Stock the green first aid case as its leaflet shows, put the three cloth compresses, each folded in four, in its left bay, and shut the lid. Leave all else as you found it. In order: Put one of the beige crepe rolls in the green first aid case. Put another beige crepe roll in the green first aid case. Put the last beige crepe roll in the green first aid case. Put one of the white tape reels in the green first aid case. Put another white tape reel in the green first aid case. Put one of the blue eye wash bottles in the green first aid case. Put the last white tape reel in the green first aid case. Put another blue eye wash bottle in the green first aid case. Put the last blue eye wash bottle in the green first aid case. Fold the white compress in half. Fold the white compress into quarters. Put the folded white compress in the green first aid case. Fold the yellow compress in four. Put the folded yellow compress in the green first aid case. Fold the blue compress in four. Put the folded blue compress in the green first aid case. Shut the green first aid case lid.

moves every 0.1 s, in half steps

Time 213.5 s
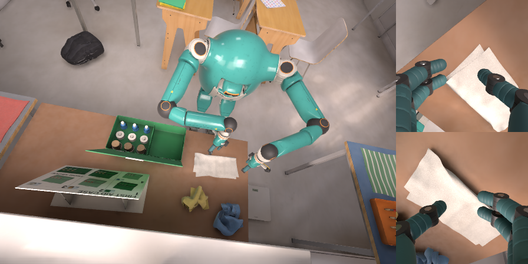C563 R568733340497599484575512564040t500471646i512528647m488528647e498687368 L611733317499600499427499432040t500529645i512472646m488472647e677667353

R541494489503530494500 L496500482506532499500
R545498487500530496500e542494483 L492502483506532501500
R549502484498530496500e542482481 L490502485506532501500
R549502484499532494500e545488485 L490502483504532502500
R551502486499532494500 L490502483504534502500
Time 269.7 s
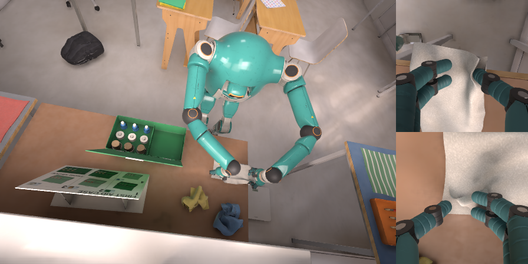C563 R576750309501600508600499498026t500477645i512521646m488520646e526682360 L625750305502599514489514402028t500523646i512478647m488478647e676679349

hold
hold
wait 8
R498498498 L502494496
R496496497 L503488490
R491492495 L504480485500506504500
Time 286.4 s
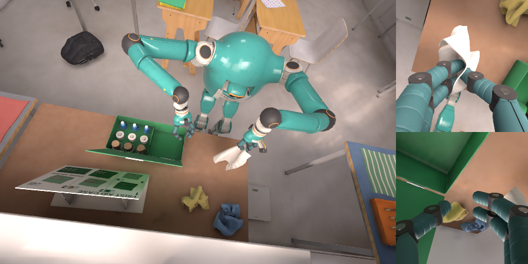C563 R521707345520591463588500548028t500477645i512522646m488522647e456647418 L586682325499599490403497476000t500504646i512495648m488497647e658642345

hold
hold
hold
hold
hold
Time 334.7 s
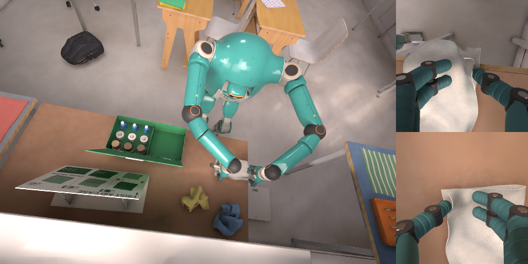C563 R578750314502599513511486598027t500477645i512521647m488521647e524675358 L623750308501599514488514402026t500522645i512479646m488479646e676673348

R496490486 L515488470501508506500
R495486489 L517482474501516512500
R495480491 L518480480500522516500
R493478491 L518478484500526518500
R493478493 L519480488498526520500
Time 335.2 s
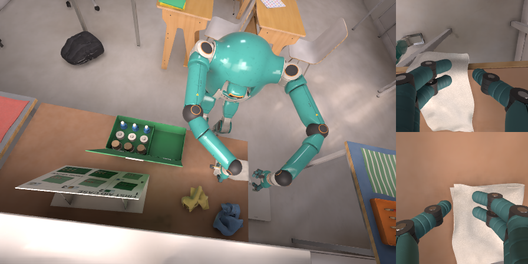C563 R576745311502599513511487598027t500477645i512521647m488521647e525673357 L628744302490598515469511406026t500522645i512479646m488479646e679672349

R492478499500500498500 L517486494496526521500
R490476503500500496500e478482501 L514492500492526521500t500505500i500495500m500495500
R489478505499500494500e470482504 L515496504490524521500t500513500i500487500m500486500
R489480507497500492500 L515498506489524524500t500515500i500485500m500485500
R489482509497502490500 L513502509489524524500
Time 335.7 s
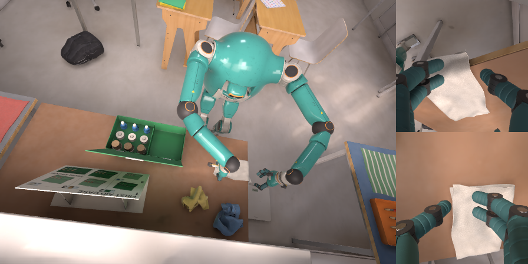C563 R574739312507599512510488599027t500477645i512521647m488521647e518669358 L632743302473596511446494416051t500535645i512467647m488467646e690673354

R487480512497502488500 L513500508488524522500m500494500
R486482516497500488500 L515500508488524522500
R486484516496500486500 L515500506488524522500
R486484516496502486500 L515502506488524522500
R486482518494502487500 L513502507489524524500
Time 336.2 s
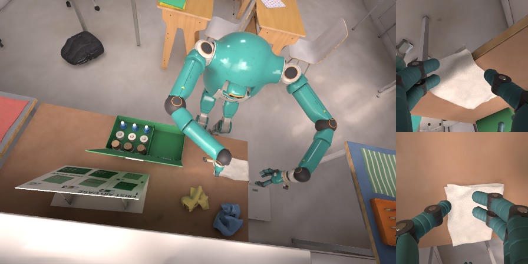C563 R570734316519598508510490599027t500477645i512521647m488521647e505668361 L635743304456590508432473432057t500538645i512463646m488463646e699675361

R486484518494500485500 L513500507489524524500
R486484518496500484500 L513500507488524522500
R486484518496502486500 L515502506488524522500
R486484518496502486500 L515504508488524522500
R486484518496500484500 L513504510488524522500
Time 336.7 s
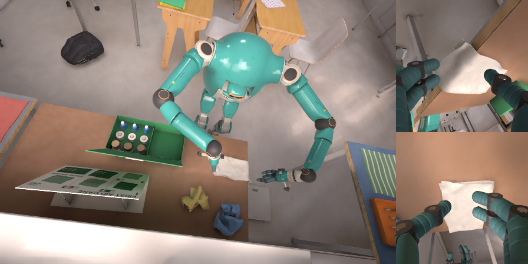C563 R567729321532595503510493599027t500477645i512521647m488521647e492667368 L638743306441580510426452453058t500538645i512463646m488463646e704680366

R486484518494500485500 L511506511486524520500
R486482516494502487500 L508512515482522520500
R486484518496502486500 L508516517480520520500
R488484518496500484500e465494528 L508518519478518519500
R486486518494500485500 L506520519478518519500
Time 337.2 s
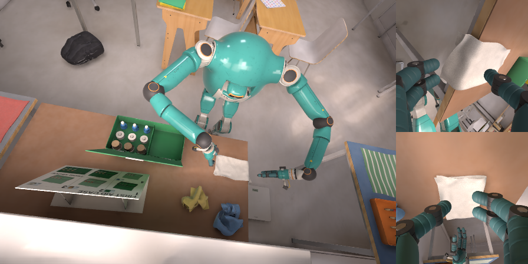C563 R563725326545589498510497599027t500477645i512521647m488521647e481667375 L640746310429570509430432478058t500538645i512463646m488463646e708686372

R486484518494502487500 L506520519478518519500
R486484518496502486500 L506520519478518521500
R488484516496500486500 L506518517478518519500
R490488513497500488500 L506518517482516516500
R491490511497500490500 L503512512487512512500e501512508
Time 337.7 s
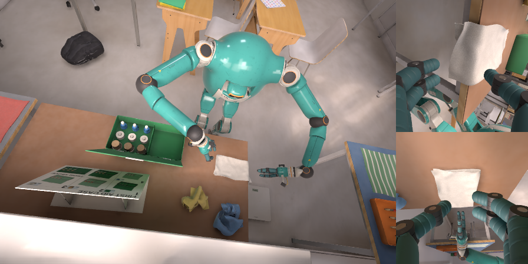C563 R560721330555583494511500599027t500477645i512521647m488521647e473667384 L642751315420559509441419503058t500538645i512463646m488463646e709693378

R495494507 L501508508491506507500
R498498502500500498500
hold
hold
L498504500500500504500t500507500i500493500m500493500
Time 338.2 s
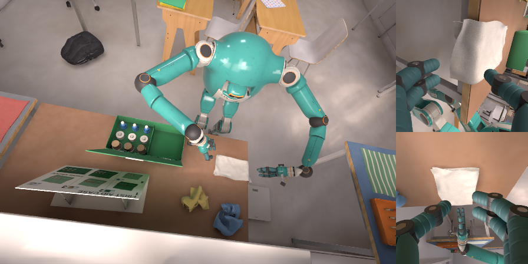C563 R559720331557582494511500599027t500477645i512521647m488521647e471667385 L642751316418557508443418506058t500538645i512463646m488463646e710694379

R500500500 L496508500501500510500
L492516503502500518500
L486524502503500526500i500497500
L484530504504500532500
L484530504504500534500
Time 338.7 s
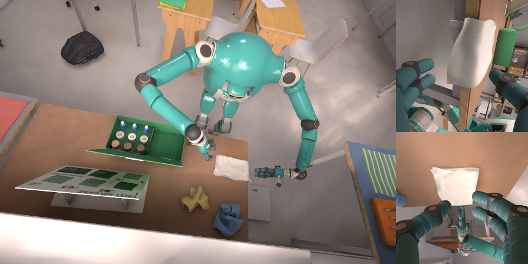C563 R559720331557582494511500599027t500477645i512521647m488521647e471667385 L638757316408537510463407504071t500545645i512456646m488457646e704703379

L484528502504500532500
L484526502504500530500
L488518501503500522500
L492512503501500512500
hold
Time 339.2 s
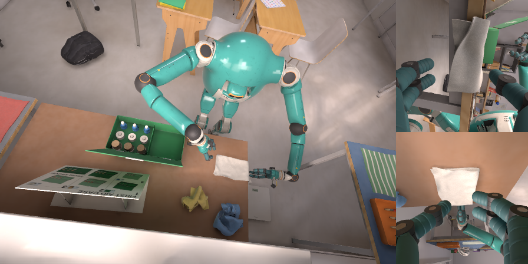C563 R559720331557582494511500599027t500477645i512521647m488521647e471667385 L635761317402518510482402502071t500545645i512456646m488457646e691713376

L498502500500502502500
hold
hold
L498500500
L494500501
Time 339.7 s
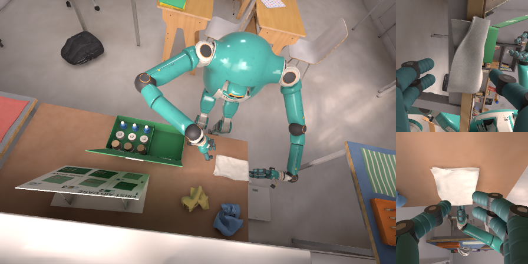C563 R559720331557582494511500599027t500477645i512521647m488521647e471667385 L635761317402517511483401503071t500545645i512456646m488457646e690713375

L490498501
L484498502
L480496502
L480496502
L480496502
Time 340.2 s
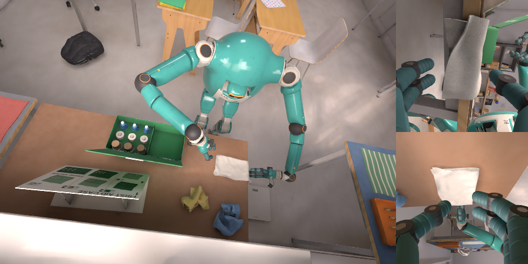C563 R559720331557582494511500599027t500477645i512521647m488521647e471667385 L630760317402517511483402502071t500545645i512456646m488457646e690714376

L480498502
L480498502
L478496503
L480494502
L484492502
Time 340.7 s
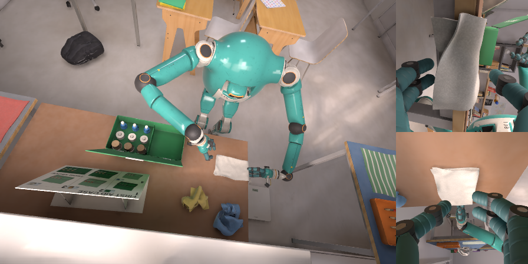C563 R559720331557582494511500599027t500477645i512521647m488521647e471667385 L625759318402517511483402502071t500545645i512456646m488457646e691714377

L490488501
L496482500
L504482500
L510484499
L514486498
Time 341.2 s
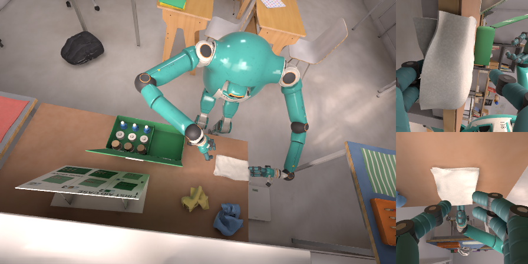C563 R559720331557582494511500599027t500477645i512521647m488521647e471667385 L625755318402518511483402502071t500545645i512456646m488457646e694713378

L518486498
L516486498
L512484499
L510482499
L510482499
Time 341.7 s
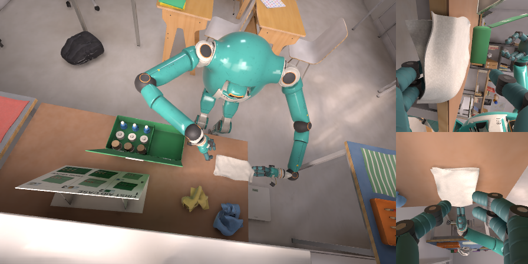C563 R559720331557582494511500599027t500477645i512521647m488521647e471667385 L629751318402517511483402502071t500545645i512456646m488457646e697711379

L506480499
L504478500
L502480498
L498482500
L498486500
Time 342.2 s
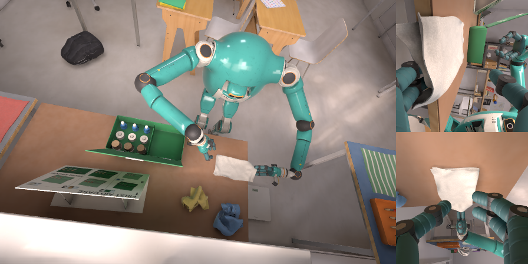C563 R559720331557582494511500599027t500477645i512521647m488521647e471667385 L629745318402517511483402502071t500545645i512456646m488457646e700708380

L500492500
hold
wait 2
L500502500t500497500i500502500m500502500
L500504500t500494500i500505500m500505500
L500506500t500499500i500501500m500501500
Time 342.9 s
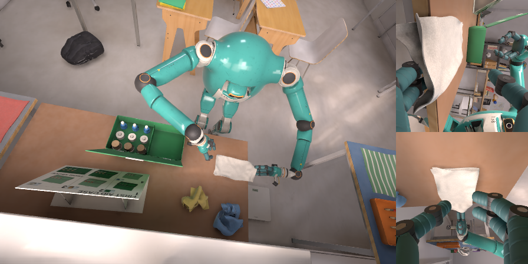C563 R559720331557582494511500599027t500477645i512521647m488521647e471667385 L629745318402517511483402502067t500542645i512458646m488458646e700708380

L500506500t500494500i500505500m500505500
L502506500t500497500
L502506500i500502500m500503500
L500506500t500492499i500506500m500506500
L500506500t500495500i500505500
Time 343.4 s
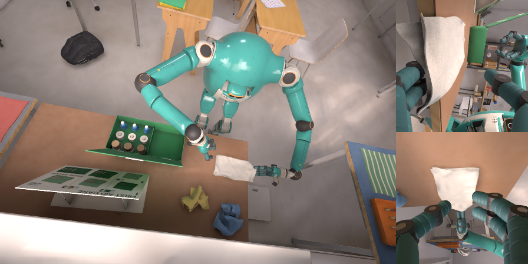C563 R559720331557582494511500599027t500477645i512521647m488521647e471667385 L629747318402517511483402502057t500537645i512462647m488463646e699709379

L502506500t500495500i500505500
L502504500t500496500i500505500m500505500
L500504500t500496500i500505500m500505500
L500506500t500496500i500505500
L500506500t500496500i500505500m500505500
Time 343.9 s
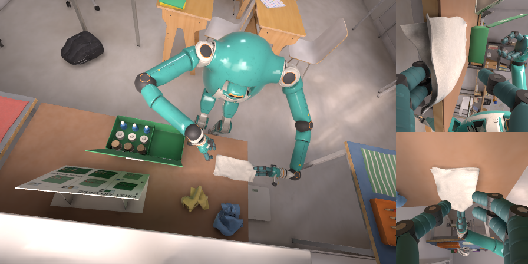C563 R559720331557582494511500599027t500477645i512521647m488521647e471667385 L630748317402517511483402502043t500529645i512470647m488470646e699710379

L500506500t500496500i500505500m500505500
L502506500t500496500i500505500
L502506500t500496500i500505500m500504500
L502506500t500496500i500505500m500504500
Lt500496500i500505500m500504500
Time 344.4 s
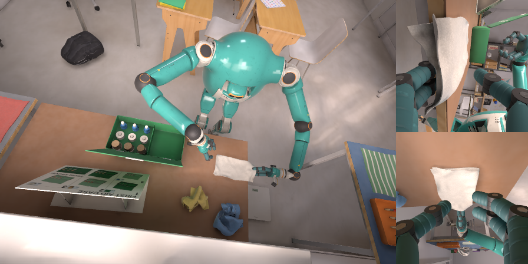C563 R559720331557582494511500599027t500477645i512521647m488521647e471667385 L630750317402517511483402502030t500523645i512477647m488476646e698710379

L500504500t500496500i500505500m500504500
L500506500t500496500i500505500m500504500
L502506500t500496500i500505500m500504500
L502506500t500496500i500504500m500504500
Lm500504500
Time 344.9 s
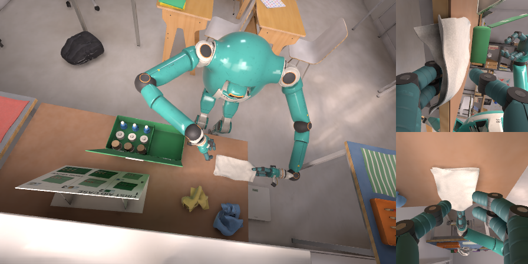C563 R559720331557582494511500599027t500477645i512521647m488521647e471667385 L630751317402517511483402502018t500518645i512484647m488482646e697711379

Lt500497499i500503499m500503499
Lt500500501i500501500m500502500
Lt500498499i500503499m500502499
Lt500499501i500503501m500502501
Lt500496500i500504500m500503500
Lt500497501i500504501m500503501
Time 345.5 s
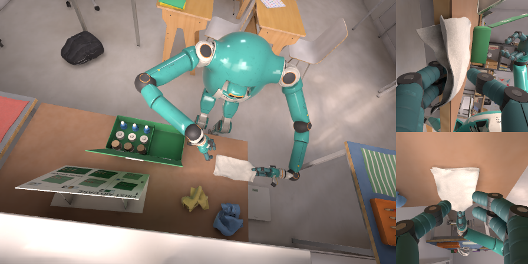C563 R559720331557582494511500599027t500477645i512521647m488521647e471667385 L630751317402517511483402502011t500514645i512488647m488486646e697711379

Lt500496500i500506500m500504500
Lt500495500i500505500m500504500
Lt500495500i500506499m500505500
Lt500495500i500506499m500505500
Lt500495500i500506500m500505500
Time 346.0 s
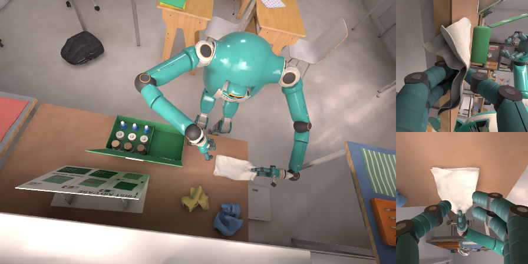C563 R559720331557582494511500599027t500477645i512521647m488521647e471667385 L630751317402517511483402502000t500508646i512494647m488491647e697711379

Lt500494500m500506500
Lt500498499i500506499m500506499
Lm500507499
Lt500493497i500507497m500504498
Lt500489496i500508496m500506497
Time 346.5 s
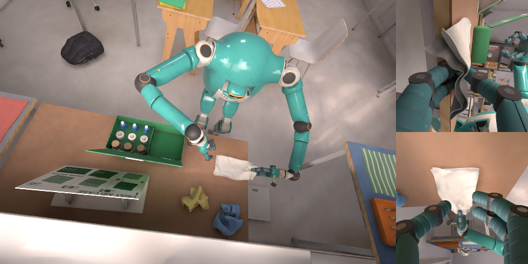C563 R559720331557582494511500599027t500477645i512521647m488521647e471667385 L630751317402517511483402502000t500509647i512496648m488495648e697711379

hold
hold
hold
R496498502500500498500 L498492500500498496500t500490496i500509496
R492496503 L496482500499498490500m500507497
R485492506500502496500 L492464501498500482500
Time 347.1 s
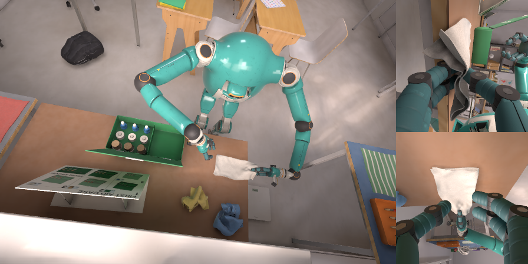C563 R559720331557582494511500599027t500477645i512521647m488521647e470667386 L630750317403521510479402503000t500508647i512495648m488494648e700709380

R479488509500502496500 L486450500497502474500e544442497
R475484511497502494500 L480440502496500468500
R475484513499504494500 L476436505496500466500
R473486513499504494500 L472436505496500466500
R473484511499502494500 L470438504496500466500
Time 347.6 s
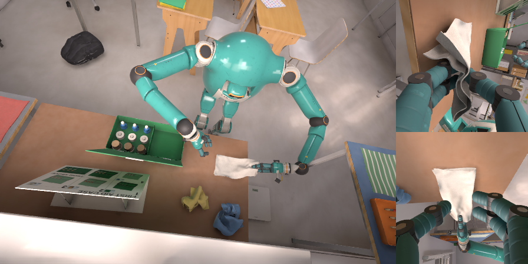C563 R552716334561579491514500599027t500477645i512521647m488521647e465664394 L624735318413548510452412505000t500508647i512495648m488494648e710691377

R471484512499502494500 L468436504496500464500
R473482511499504494500 L466436506496500464500
R473484513499504494500 L464438506496500466500
R473484511497502494500 L464438506496500466500
R471486512499502494500 L463438507496500466500t500490496
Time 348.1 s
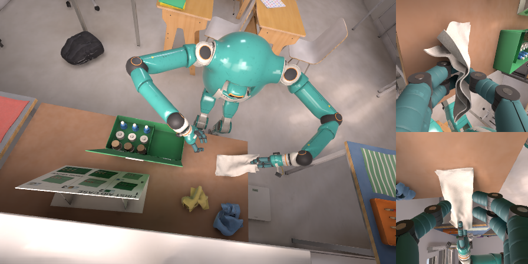C563 R545711337565575488517501599027t500477645i512521647m488521647e460661402 L616718320433574507426433508000t500508647i512495648m488494648e708672368

R473484511499504494500 L461442509496500466500
R473484511499504494500 L457444509496500466500
R473484511499502494500 L453446510496500466500
R473484513499502494500e490478531 L451448510494500466500
R473484513499504492500e492476531 L451450512494500466500
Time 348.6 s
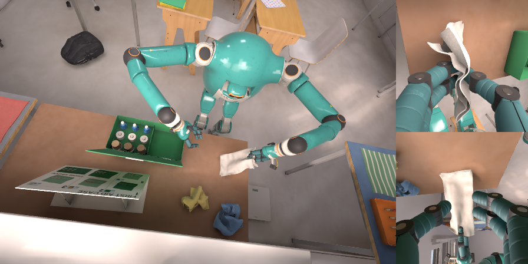C563 R537707340569571486520500598027t500477645i512521647m488521647e456657411 L604704322460592503409460511000t500508647i512495648m488494648e693660355

R473484511497504492500 L451450512494498466500
R471486512497502494500 L451450512494498468500
R471484512499502494500 L453450512494500470500
R473484511499504494500 L455448513493500473500
R475484511499504494500 L459450515493500477500
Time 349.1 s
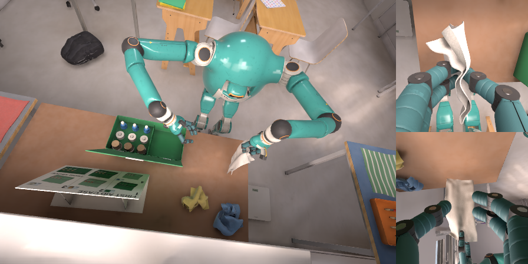C563 R529702343572567482523500597027t500477645i512521647m488521647e454651420 L592690326489599497401489511000t500508647i512495648m488494648e670647347

R479486511500502496500 L465456512492500483500
R485490506500502496500 L475468509495500489500
R490494503 L487480506497500492500
R496498502 L494492501
L498498500
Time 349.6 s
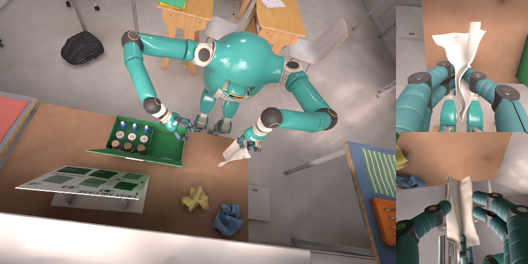C563 R526700345574564481525500597027t500477645i512521647m488521647e454648424 L587682328499600493401500511000t500508647i512495648m488494648e659640346

R500500500
hold
hold
hold
hold
